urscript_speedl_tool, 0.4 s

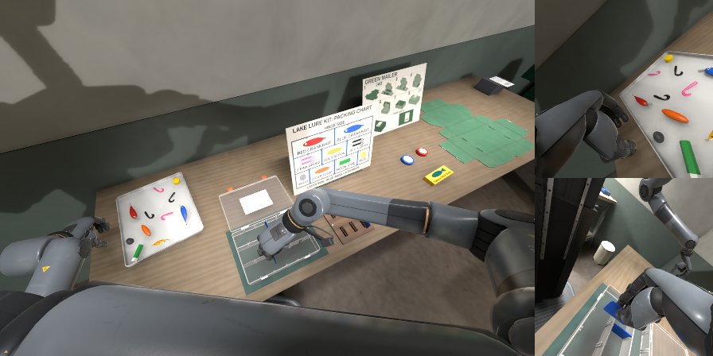R 16 613 158, -6 100 -3, -89 -6 -45, 0, tips 17 39 123, 24 53 125, 6 52 124, -14 42 56. L -545 632 218, -2 100 4, 40 4 -91, 34, tips 17 -21 123, 26 -72 124, 6 -72 124, -13 -40 66. Base. Head 6 54. Camera 729, 0 81 58, 100 0 0

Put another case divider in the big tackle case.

speedl(in_tool([0.016, 0.113, 0.042, -0.01, -0.01, 0.00]), a=5) # right
rq_move(255) # right
set_thumb([0.000, 0.000, 0.000]) # right
set_index([0.000, 0.000, 0.000]) # right
set_middle([0.000, 0.000, 0.000]) # right
set_ring([0.000, 0.000, 0.000]) # right
speedl(in_tool([0.000, 0.000, 0.000, 0.00, 0.00, 0.00]), a=5) # left
rq_move(164) # left
set_thumb([0.000, 0.000, 0.000]) # left
set_index([0.000, 0.000, 0.000]) # left
set_middle([0.000, 0.000, 0.000]) # left
set_ring([0.000, 0.000, 0.000]) # left
set_base([0.000, 0.000, 0.000])
set_head([0.00, 0.00])
